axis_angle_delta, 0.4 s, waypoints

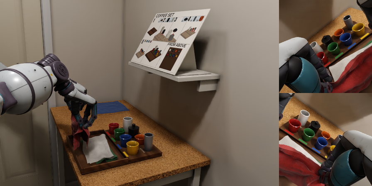R 523 -366 180, 0 0 -100, 100 -8 0, 0, tips 21 48 153, 31 59 154, 5 59 154. L 553 -192 182, 0 0 -100, -97 25 0, 0, tips 21 -41 152, 29 -59 154, 6 -58 153. Base. Camera 190 -1263 570, 55 80 -26, 83 -56 4

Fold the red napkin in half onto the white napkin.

right position: -0.6 -1.5 -0.6; rotation: -0.02 -0.63 -0.77 0.1; thumb: 0.5 2.9 -1.3; index: -0.2 -1.8 -0.9; middle: 0.2 -0.9 -0.5
left position: -0.6 -1.5 -0.7; rotation: -0.79 -0.44 -0.43 0.1; thumb: 0.3 -2.5 -0.8; index: 0.0 1.7 -0.9; middle: 0.1 0.6 -0.4
base: 0.0 0.0 0.0
